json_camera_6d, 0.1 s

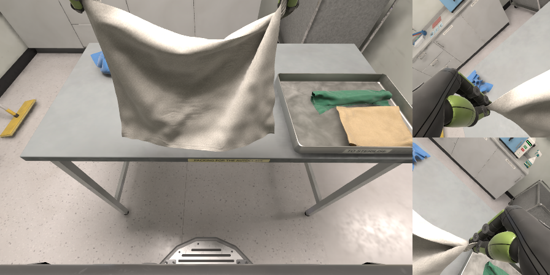R 138 -222 323, -1 57 82, -13 -82 56, 0, tips 15 46 125, 27 50 126, 5 50 127, -10 43 56, -22 42 51. L -209 -223 328, 0 57 82, -10 82 -57, 0, tips 15 -44 125, 24 -50 126, 6 -47 125, -10 -43 56, -22 -42 51. Base. Head 0 55. Camera 1328, 0 -57 -82
{"right": {"position": [0.138, -0.222, 0.323], "rotation": [-0.991, 0.103, -0.084, -0.133, -0.816, 0.562], "gripper": 0.000, "thumb": [0.015, 0.046, 0.125], "index": [0.027, 0.050, 0.126], "middle": [0.005, 0.050, 0.127], "ring": [-0.010, 0.043, 0.056], "little": [-0.022, 0.042, 0.051]}, "left": {"position": [-0.209, -0.223, 0.328], "rotation": [0.995, 0.079, -0.053, -0.095, 0.818, -0.567], "gripper": 0.000, "thumb": [0.015, -0.044, 0.125], "index": [0.024, -0.050, 0.126], "middle": [0.006, -0.047, 0.125], "ring": [-0.010, -0.043, 0.056], "little": [-0.022, -0.042, 0.051]}, "base": [0.000, 0.000, 0.000], "head": [0.000, 0.960]}

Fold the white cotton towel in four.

{"right": {"position": [0.138, -0.219, 0.316], "rotation": [-0.991, 0.104, -0.085, -0.134, -0.820, 0.557], "gripper": 0.000, "thumb": [0.018, 0.076, 0.110], "index": [0.019, 0.034, 0.118], "middle": [0.005, 0.035, 0.117], "ring": [-0.010, 0.043, 0.056], "little": [-0.021, 0.042, 0.051]}, "left": {"position": [-0.209, -0.219, 0.321], "rotation": [0.995, 0.079, -0.053, -0.095, 0.822, -0.562], "gripper": 0.000, "thumb": [0.018, -0.072, 0.110], "index": [0.019, -0.035, 0.119], "middle": [0.004, -0.034, 0.117], "ring": [-0.011, -0.043, 0.056], "little": [-0.022, -0.042, 0.051]}, "base": [0.001, 0.000, 0.000], "head": [0.000, 0.959]}
